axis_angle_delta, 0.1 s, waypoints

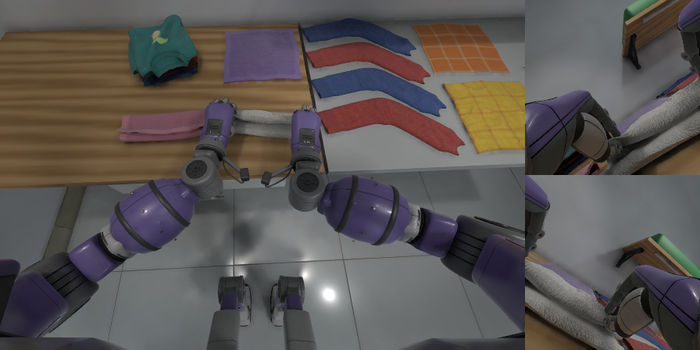R 513 -92 803, 72 -7 -69, 69 -7 72, 3, tips 15 38 124, 21 57 125, 4 57 125, -12 57 122. L 535 83 802, 71 -8 -70, -69 8 -72, 4, tips 16 -38 124, 21 -57 126, 4 -57 125, -13 -57 122. Base. Head 0 66. Camera 154 0 1262, 41 0 -91, 0 -100 0

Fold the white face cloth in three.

right position: -0.1 0.0 0.1; rotation: 0.43 0.90 -0.03 0.8; gripper: 1.3; thumb: -0.1 -0.8 0.1; index: 0.1 0.4 0.1; middle: 0.1 0.5 0.0; ring: 0.0 0.4 0.0
left position: -0.1 0.1 0.0; rotation: 0.91 0.30 0.27 0.1; gripper: 1.3; thumb: -0.1 0.8 0.1; index: 0.0 -0.4 0.0; middle: 0.0 -0.5 0.0; ring: 0.0 -0.5 0.0
base: 0.0 0.1 0.0
head: 0.1 -0.6
